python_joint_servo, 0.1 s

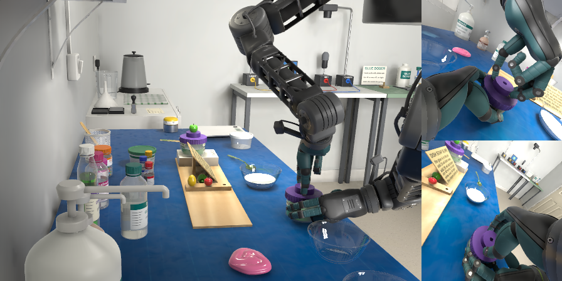R joints 59 3 -119 96 75 -97 -145, 213 -35 77, 0 1 -100, -34 -94 -1, 38, tips 15 19 124, 24 71 125, 7 72 125, -10 43 56. L joints 24 16 -126 85 -55 -89 -164, 209 -31 25, 49 -75 -45, -84 -54 -2, 70, tips 15 -6 124, 24 -91 125, 6 -91 125, -10 -43 56. Torso joints 494. Base. Camera 584 889 433, -15 -96 -25, -99 14 3
right.servo_j([1.032, 0.059, -2.082, 1.674, 1.305, -1.688, -2.532])
right.gripper.move(0.038)
right.move_thumb(0.015, 0.019, 0.124)
right.move_index(0.024, 0.071, 0.125)
right.move_middle(0.007, 0.072, 0.125)
right.move_ring(-0.010, 0.043, 0.056)
left.servo_j([0.412, 0.285, -2.192, 1.476, -0.953, -1.545, -2.870])
left.gripper.move(0.070)
left.move_thumb(0.015, -0.006, 0.124)
left.move_index(0.024, -0.091, 0.125)
left.move_middle(0.006, -0.091, 0.125)
left.move_ring(-0.010, -0.043, 0.056)
torso.move(0.494)
base.move(0.000, 0.000, 0.000)

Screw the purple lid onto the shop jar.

right.servo_j([0.991, 0.117, -2.006, 1.645, 1.365, -1.658, -2.384])
right.gripper.move(0.022)
right.move_thumb(0.018, 0.046, 0.117)
right.move_index(0.022, 0.057, 0.122)
right.move_middle(0.007, 0.059, 0.120)
left.servo_j([0.412, 0.285, -2.193, 1.475, -0.953, -1.546, -2.873])
left.gripper.move(0.056)
left.move_thumb(0.017, -0.044, 0.117)
left.move_index(0.023, -0.070, 0.124)
left.move_middle(0.006, -0.072, 0.122)
